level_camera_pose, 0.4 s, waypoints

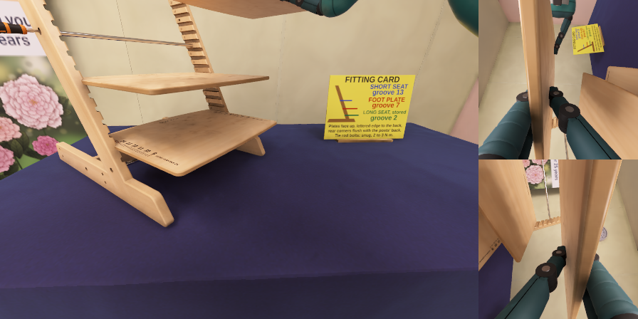R 97 -118 500, -59 -1 81, 1 -100 0, 3, tips 0 7 150, 12 27 158, -12 27 158. L -80 -117 391, 63 2 78, -3 100 0, 3, tips 0 -9 149, 12 -29 158, -12 -29 158. Base. Head -12 26. Camera 332, 0 44 90, 100 0 0
R524470375441499581501400500003t500500500i500500500m500500500 L480471348563502578497600500003t500500500i500500500m500500500 B500500500 E500500

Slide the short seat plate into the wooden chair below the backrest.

R524470374440498580502400499000t500553451i500443478m500446481 L480470348562501578498600501000t500449455i500555482m500554481 B514511508
